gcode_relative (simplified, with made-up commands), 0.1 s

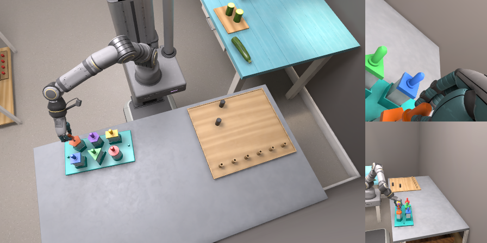R 340 -429 985, 5 -1 -100, 93 -35 5, 8, tips 13 29 103, 19 50 105, 5 48 105. Base. Camera 843 -123 1988, -38 17 -91, 33 94 4

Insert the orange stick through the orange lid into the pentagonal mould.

G91 G1 X-0.4 Y-0.2 Z-6.8 A0.0 B0.0 C0.0 S0.0
